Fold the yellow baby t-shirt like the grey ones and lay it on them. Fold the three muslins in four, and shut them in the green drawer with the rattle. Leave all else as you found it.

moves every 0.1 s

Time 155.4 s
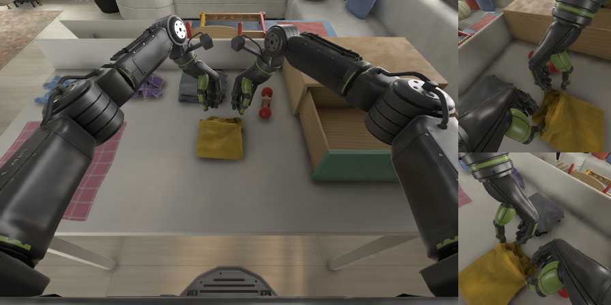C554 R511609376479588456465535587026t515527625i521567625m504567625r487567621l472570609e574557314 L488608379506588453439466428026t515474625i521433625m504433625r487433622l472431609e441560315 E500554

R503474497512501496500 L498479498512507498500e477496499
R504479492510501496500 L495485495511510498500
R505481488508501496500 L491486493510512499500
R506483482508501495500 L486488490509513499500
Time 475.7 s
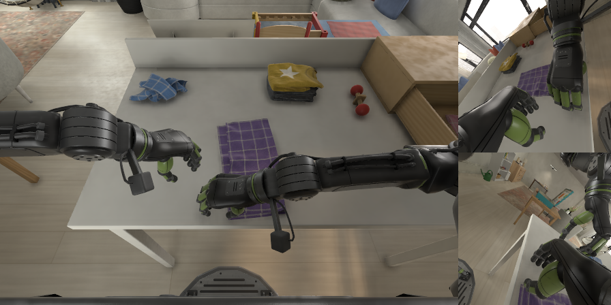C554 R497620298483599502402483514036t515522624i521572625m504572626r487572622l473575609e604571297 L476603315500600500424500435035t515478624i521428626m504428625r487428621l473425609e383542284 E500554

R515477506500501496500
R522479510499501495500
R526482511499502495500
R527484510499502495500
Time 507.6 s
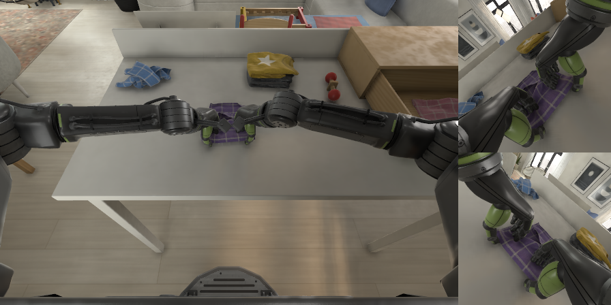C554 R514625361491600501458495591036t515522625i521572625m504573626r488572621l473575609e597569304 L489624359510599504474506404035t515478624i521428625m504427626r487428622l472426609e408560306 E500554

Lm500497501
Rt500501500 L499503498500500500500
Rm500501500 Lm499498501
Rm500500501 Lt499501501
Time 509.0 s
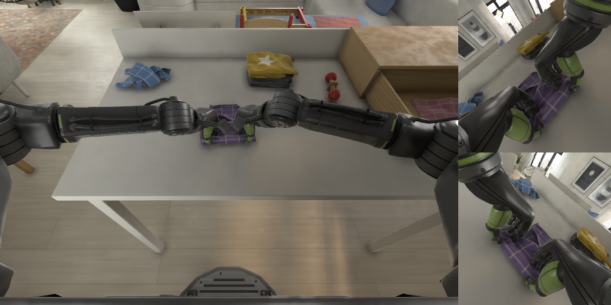C554 R514625361491600500458496591022t515527625i521564625m504563625r488564621l473565609e596569304 L489624359510599505474507404019t515471624i521437625m504437625r487440622l472436609e408560305 E500554

R501503499t500506499i500496500m500496500r500496500l500495500 Lt500496500i500504500m500505500r500506500l500505500
Rt500506499i500496500m500496500r500496500l500495500 Lt500496500i500504500r500506500l500505500
R501503499t500504500i500495500m500496500r500496500l500494500 Lt500495500i500504500m500505500r500506500l500505500
Rt500504500i500495500m500496500r500496500l500494500 Lt500494500i500505500m500505500r500506500l500505500
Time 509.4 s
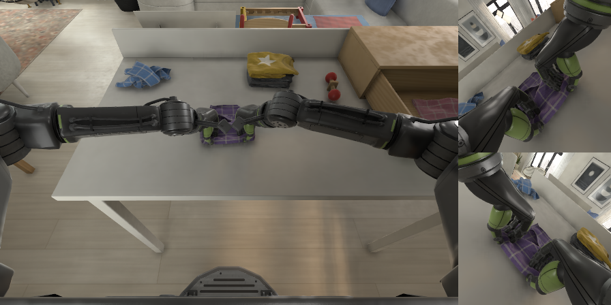C554 R514625361490600500458496591013t515532625i521558625m504559625r488559621l473558610e596569303 L489624359510599505474507404012t515468625i521441625m504441625r487447622l472443609e408560305 E500554

R501504498t500505500i500495500m500496501r500496500l500494500 Lt500494500i500505500m500505500r500506500l501505500
Rt500506500i500495500m500496501r500496500l500494500 Lt500493499i500505500m501500500r500505499l501505500
Rt500506500i500495500m500498501r500495500l500494500 Lt500492499i500506500l500505500
Rt499507499i500494499m500501500r500495500 Lt500496499i500507499m500499500l500505500
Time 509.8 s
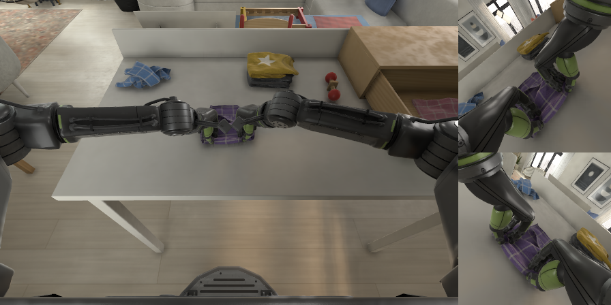C554 R514625361490600501458495591005t516535625i521553626m504556625r488553622l472551610e596569304 L489624359510599505474507404008t515466625i522444627m504442625r487453621l472449609e408560305 E500554

Rt499508499i500494499r500495500 L499504499i500509498l500503500
R502504499t499508499i500495499r500495500 Lt500488496i499508497m500502499r500498500l500499500
Rt500511496i499495498m500497499r500497500l500501500 Lt503471488i498515493m500507497
Rt502529487i498485493m500491497r500498500l500500499 Lt505457477i497521489m501511495l500498500
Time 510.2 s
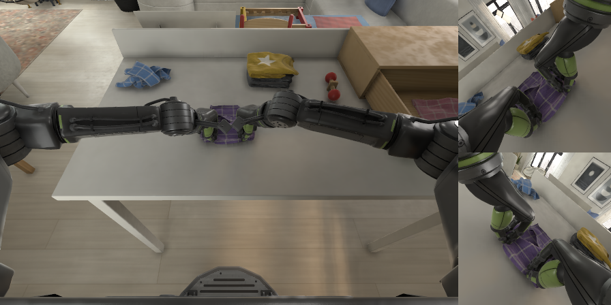C554 R514625361490600500458496591002t516538625i521551626m504556624r487548622l472550609e596569304 L489624359510599505474507404000t515457623i522450625m504445624r487451621l472449609e408560306 E500554

Rt505543476i497476488m501487495l500499500 Lt506460475i497521488m501511495
Rt506545472i499473486m501489495r500499500 Lt507464477
R502504499 L499503499i497523488
Rt506544472m500489495
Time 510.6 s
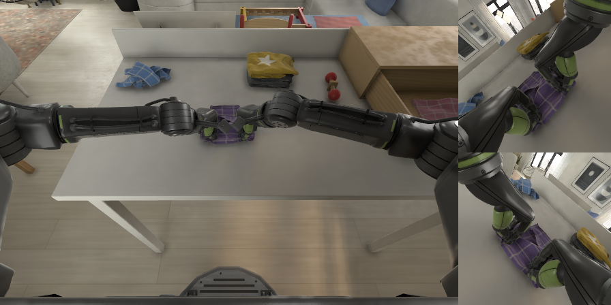C554 R514625361490600500458496591000t516540624i521553626m504554624r487547622l472549610e596569303 L489624359510599505474507404000t513451621i521450625m505446623r487451621l472449609e408561305 E500554

R500504499i497471485 L500503498
R500503499 Lt508469479r500501500l500501500
L500504498
R501504499t507545472
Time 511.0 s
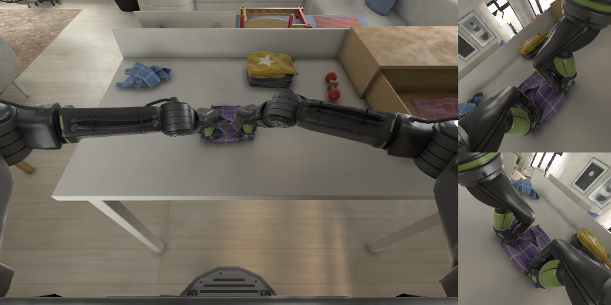C554 R514625361490600501458495591000t513542624i522552626m502553624r488546621l472549610e596569304 L490624359510599505474508404000t513451621i521451625m505446623r487452621l472450609e408561305 E500554

R501504498 L500504498
Rt509541474m503488494r501496498
R501504499t508535477m503485493 L501504498
hold
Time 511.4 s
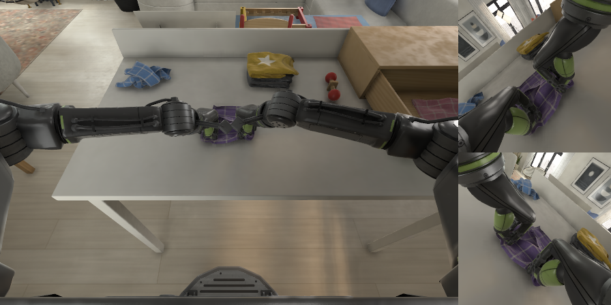C554 R513625361490600501458495591000t512550621i521543623m501556625r488545620l472549610e596569304 L490624360510599505474508404000t513451621i521451625m505446623r487452621l472450609e408561306 E500554

Rt508535477
Ri497482489
L500503498
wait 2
R502500500 L500499499
R502495500 L500494499
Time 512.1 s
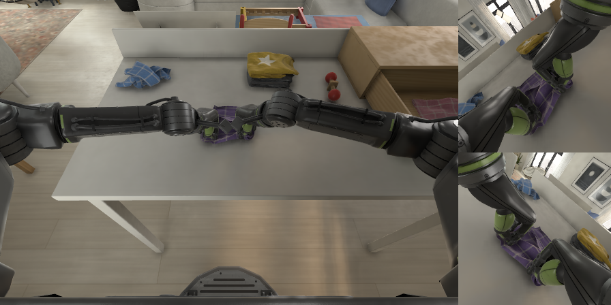C554 R513624361491600500458496591000t512552621i521542623m500556626r488544620l472549610e596569304 L490624359510599505474507404000t513450621i521451625m505446623r487452621l472450609e409561306 E500554

R501487502 L500487501
R500481502t509532478 L500481502
R500478502 L500478503
R500478503 L499478503
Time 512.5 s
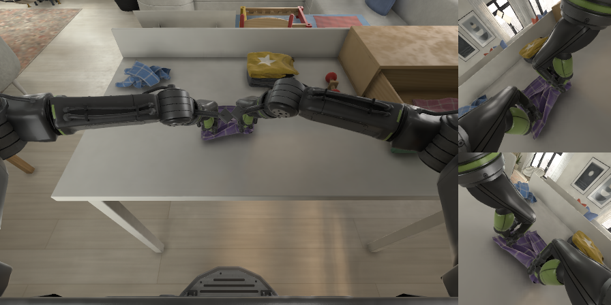C554 R514617362491600500458496591000t512553620i521542623m500556626r489542619l472549610e596565304 L490616360510599504474507404000t512449620i521452625m505445624r487452621l472450609e408557305 E500554

R500480504 L499479505
R500487502 L500487503r500498500l500499500
Lr500497500l500497500
hold
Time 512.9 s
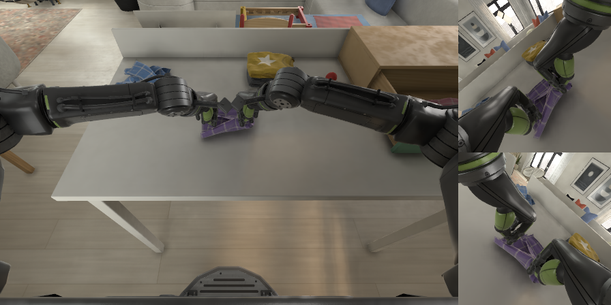C554 R513613363491600500458496591000t512553620i521542623m500556626r489542619l472549610e596563305 L490612362510599504474507404000t512449620i521452625m505445624r487450621l472448609e408554306 E500554

L500499499t508472482
Lt506479486i499516492m499506497
Lt505483489i499513494m499504498
L500499500501500500500t503498496i502501499m499496500r500492501l499492501
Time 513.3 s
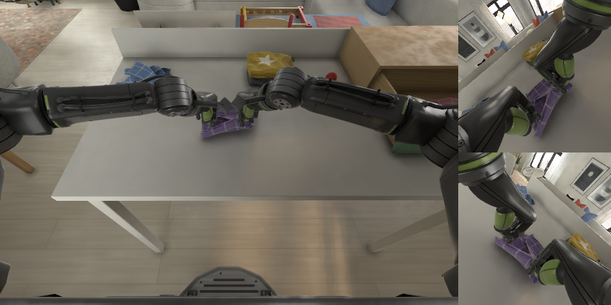C554 R514613363491600500458496591000t512553620i521542623m500556626r489542619l472549610e596563305 L490612362510599504474507404000t510450620i518452624m503445624r487449621l472447609e408554306 E500554

L500498500t504521502i504482503m500485502r500484501l499483501
L500498500502500500500t502533503i504475503m500481502r500481500l500482500
Lt502530504i503476503m500483502r501488499l501484499
L500499500502499499500i501486500r500489500l501490499
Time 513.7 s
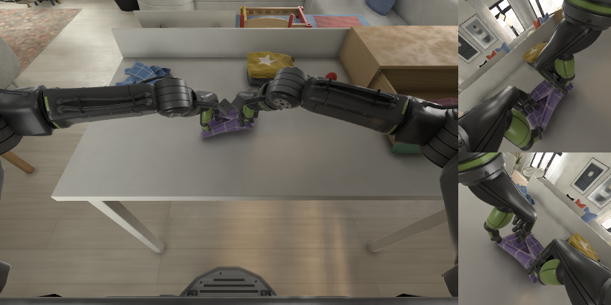C554 R514613363491600500458496591000t512553620i521542623m500556626r489542619l472549610e596563305 L490612362510599507474509404040t512481622i523427628m503424626r488429621l472425610e408555306 E500554

Lm501497500
L499498501502500500500t501501501i499498499m501500499
Lt501500501i499500499r500499500
L500498500502500500500
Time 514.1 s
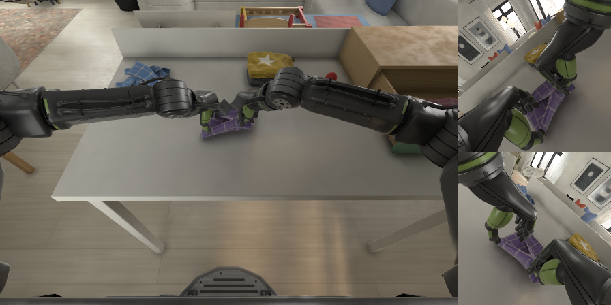C554 R514613363491600500458496591000t512553620i521542623m500556626r489542619l472549610e596563305 L490611363510599509475512404045t513483624i522424626m504423626r487424622l472422609e407555305 E500554

L500498500
L500499500501500500500t501499501i499500499m500501500
L500499500501500500500
hold
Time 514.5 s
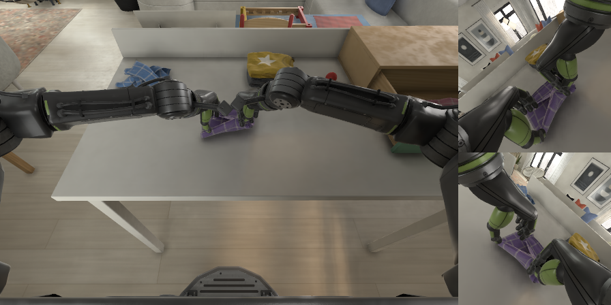C554 R514613363491600500458496591000t512553620i521542623m500556626r489542619l472549610e596563305 L490611363510599511475513404043t514482624i521424625m504424626r487424622l472422609e407555305 E500554

hold
Lt501500500
L500500500501500499500
L500502501502500499500
L500503502502499500500
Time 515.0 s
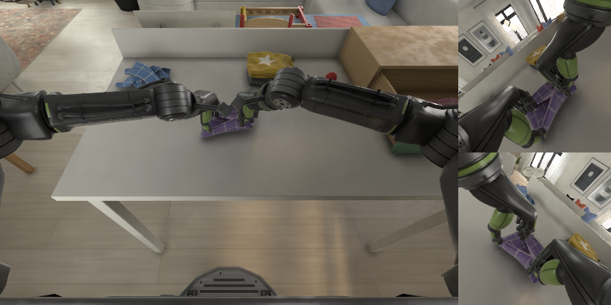C554 R514613363491600500458496591000t512553620i521542623m500556626r489542619l472549610e596563305 L490612364511599512475515404043t515482625i521424625m504424626r487424622l472422609e407556305 E500554

L500504502502499500500
L500504502503500499500
L500504501503500499500
L500504501
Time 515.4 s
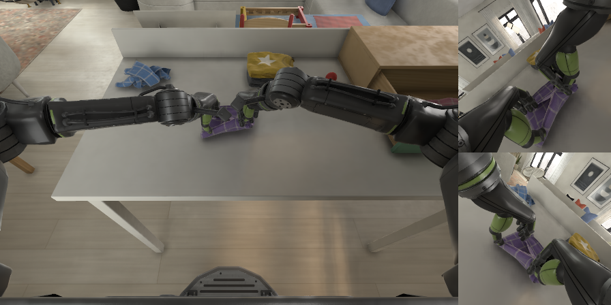C554 R514613363491600500458496591000t512553620i521542623m500556626r489542619l472549610e596563305 L490614365512598516476519405043t515482625i521424625m504424626r487424622l472422609e407559305 E500554

L500504501502500500500
L500504501
L500505500501500500500
L500505499501499500500
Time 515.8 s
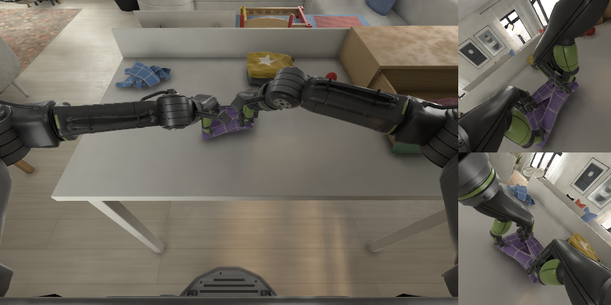C554 R514613363491600500458496591000t512553620i521542623m500556626r489542619l472549610e596563305 L490617366512598518476520405043t515482625i521424625m504424626r487424622l472422609e407560305 E500554

L500505499
L501504500501500500500
L500504500
L500505500
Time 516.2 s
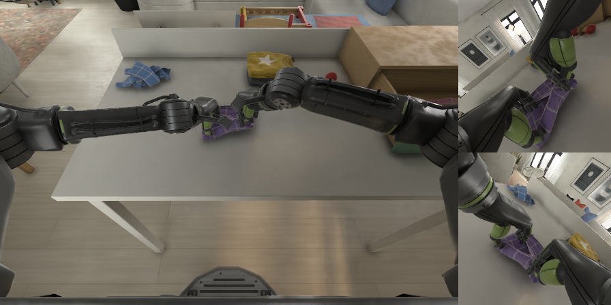C554 R514613363491600500458496591000t512553620i521542623m500556626r489542619l472549610e596563305 L490619367512597519477521405043t515482625i521424625m504424626r487424622l472422609e408562304 E500554

L499505500
L500505499
L500505499
L500505499e502500501
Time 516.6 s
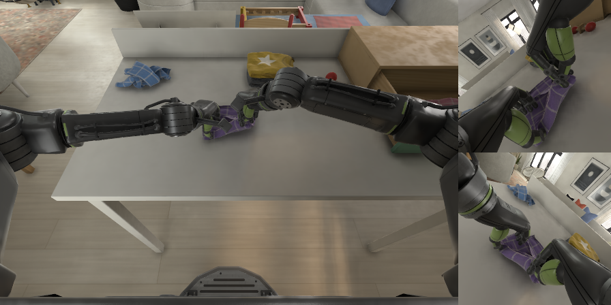C554 R514613363491600500458496591000t512553620i521542623m500556626r489542619l472549610e596563305 L490621367512598519477521405043t515482625i521424625m504424626r487424622l472422609e408564304 E500554

L500503500
hold
Lt499500500
L500499499
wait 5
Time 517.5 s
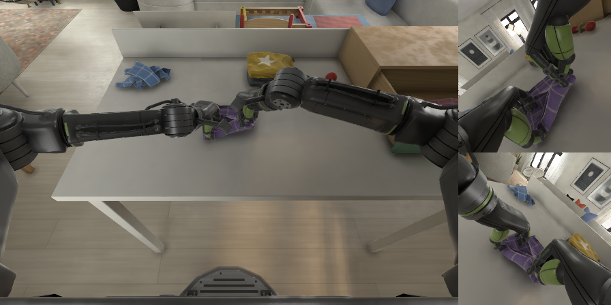C554 R513613363491600500458496591000t512553620i521542623m500556626r489542619l472549610e596563305 L490622367512598519477521405043t515482624i521424625m504424626r487424622l472422609e409563305 E500554

L500496499t499501500
L500492499
L500489498
L500489496
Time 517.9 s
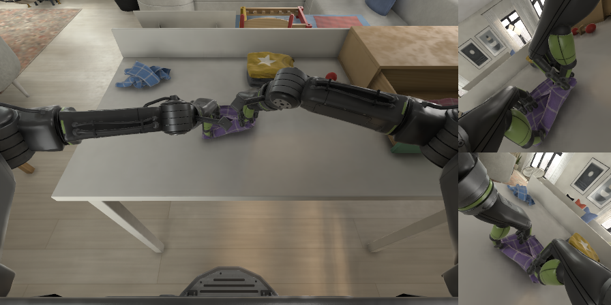C554 R514613363491600500458496591000t512553620i521542623m500556626r489542619l472549610e596563305 L490620367512597519477521405044t514482624i521424625m504424626r487424622l472422609e408562304 E500554

L500491492t501500500
L499493488
L499497487
L499502488
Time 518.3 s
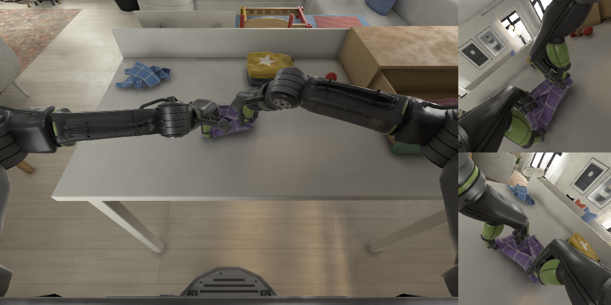C554 R514613363491600500458496591000t512553620i521542623m500556626r489542619l472549610e596563305 L489618362512597519477521405044t515483624i521424625m504424626r487424622l472422609e406562304 E500554

L500507491
L500510494
L500510497
L500507499
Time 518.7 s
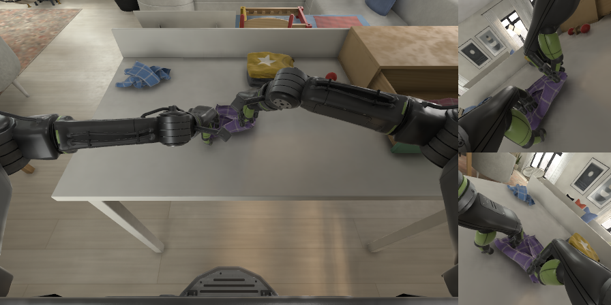C554 R514613363491600500458496591000t512553620i521542623m500556626r489542619l472549610e596563305 L489621360512597519477521405044t515483624i521424625m504424626r487424622l472422609e406564303 E500554

hold
L500500499
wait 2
L500499500t500495500i500505500m500506500r500506500l500505500
L500500501e502497502
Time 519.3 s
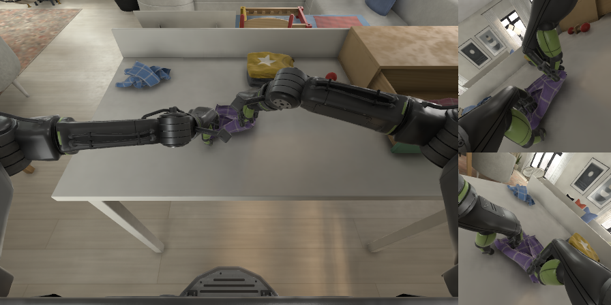C554 R514613363491600500458496591000t512553620i521542623m500556626r489542619l472549610e596563305 L489622360512597519477521405041t515482624i521425625m504426626r487425622l472423609e406565303 E500554

L500500502t500495500i500505500m500506500r500506500l500505500
Lt500496500i500505500m500506500r500506500l500505500
L500499501t500496500i500505500m500506500r500506500l500505500
L501499501t500496500i500505500m500506500r500506500l501505500
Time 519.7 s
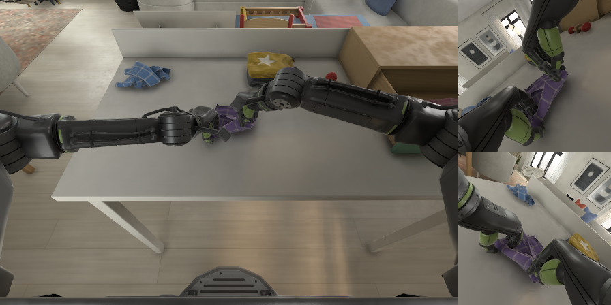C554 R514613363491600500458496591000t512553620i521542623m500556626r489542619l472549610e596563305 L489623361512597519477521405028t515476624i521432625m504434626r487434622l472430609e406564303 E500554

L501500501t500495500i500505500m500506500r500506500l501505500
L500500501t500495500i500505500m500506500r500506500l500505500
L500500501t500495500i500505500m500506500r500506500l500505500
L500500501t499495500i500505500m500506500r500506500l500505500
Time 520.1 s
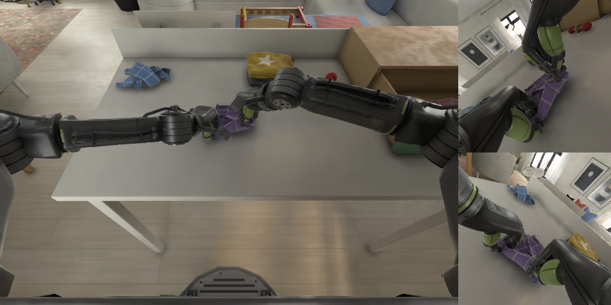C554 R514613363491600500458496591000t512553620i521542623m500556626r489542619l472549610e596563305 L489623363512597519477521405014t516469625i521439625m504443626r487442622l472437609e407565303 E500554

L500500501t499495500i500505500m500506500r500506500l500505500
L500499501t500495500i500506500m500506500r500506500l500505500
L500499501t500494500i500506500m500506500r500506499l500505500
L500500501t500494500i500506500m500507499r500506499l500505500
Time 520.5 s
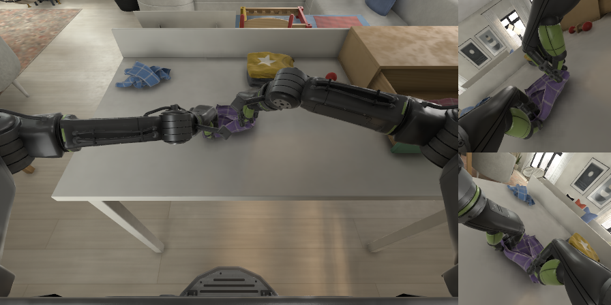C554 R514613363491600500458496591000t512553620i521542623m500556626r489542619l472549610e596563305 L489623363512597519477521405005t515465625i521444626m503448626r487449622l472443609e407565304 E500554

L500500501t500493499i500507499l500505500
L500500500t500497499i500508498l500505500
Lt501487496i499508497m501506497l500505500
Lt503469487i498516493m502510494
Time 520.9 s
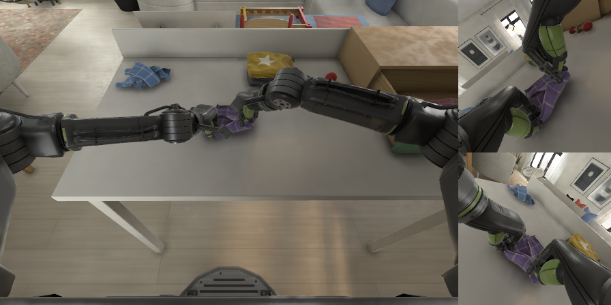C554 R514613363491600500458496591000t512553620i521542623m500556626r489542619l472549610e596563305 L490623364512597519476521405002t515466625i521447626m503450627r487453621l472449609e407565304 E500554

Lt506455476i497523488m502514492
Lt507453472i498526486m502516491
Lm501516491
hold
L499500499
R500498499 L499496499499501500500
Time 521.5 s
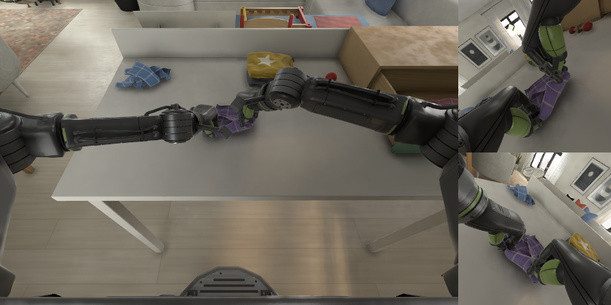C554 R513613363491600500458496591000t512553620i521542623m500556626r489542619l472549610e596563305 L490623364512597519477521405000t515463625i521447626m504450627r487453621l472451609e407565304 E500554

R500497499501501501500 L499490500
R500495500501502501500 L499483501498502500500t506453472
R501494500501502501500 L500478501497502500500
R501491500502502501500 L500477501497502500500i497527486
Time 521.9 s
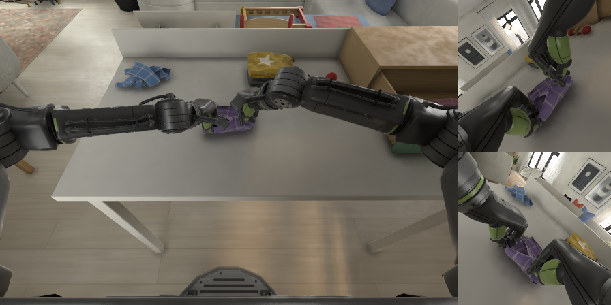C554 R514612363490599501460495591000t512553620i521542623m500556626r489542619l472549610e597563304 L489618364512598516474519405000t515462625i521447626m504449627r487453621l472451609e406560304 E500554

R501490501502502501500 L499477502497503500500e499482502
R500488502501502501500 L499477502497503500500e499481502
R500486503501502501500 L499477503498502500500t506454472e499484501
R501483503501502501500 L499477503498501500500e500487501
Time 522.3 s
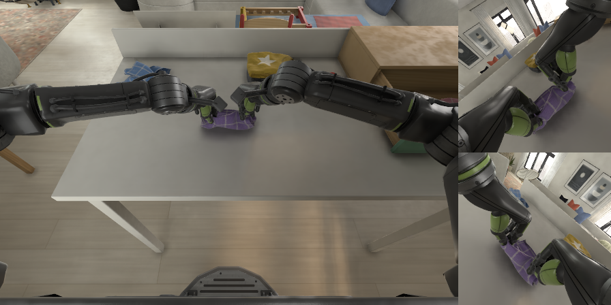C554 R514607364488599504463492593000t512553620i521542623m500556626r489542619l472549610e597561305 L489608365513599511471514405000t516462625i522446626m504449627r487453621l472451609e406553305 E500554

R501480504 L499476503498502500500e500485501
R501480503501501501500 L499478502498502500500e500486501
R501478502502502501500 L499477502498502500500
R501478500 L499477501
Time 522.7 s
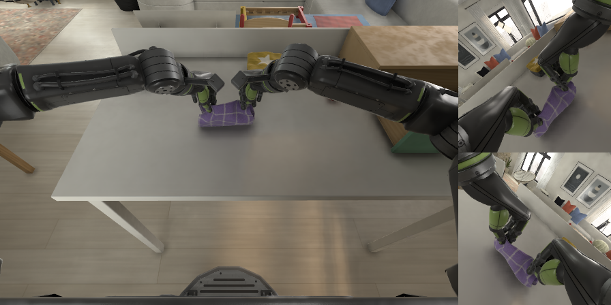C554 R514598366487599506465490593000t512553620i521542623m500556626r489542619l472549610e597558305 L489598366513599507468511406000t516461625i522446626m504449627r487453621l472451609e406547305 E500554

R500479499 L500478499
R500480497 L500478496499500500500
R500480494 L500478494
R500479492 L500478492
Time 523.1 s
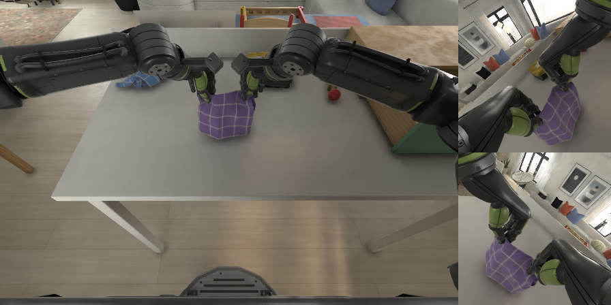C554 R514590365487599506466490593000t512553620i521542623m500556626r489542619l472549610e597554305 L489589365513599506468510406000t516461625i522446626m504449627r487453621l472451609e405542304 E500554

R500479490 L500479490
R500478489e503488499 L500479489
R500479488e503486499 L500480488
R501483489 L500483489
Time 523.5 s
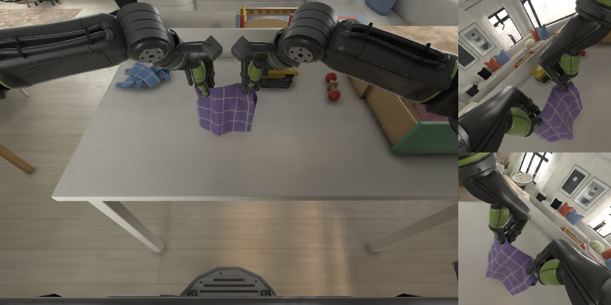C554 R514581361487599506466489593000t512553620i521542622m500556626r489542619l472549610e599549305 L489580361513599506468510406000t516461625i522446626m504449627r487453621l472451609e404538303 E500554

R501488491 L500489491e499492498
R500492495 L500493495
hold
hold
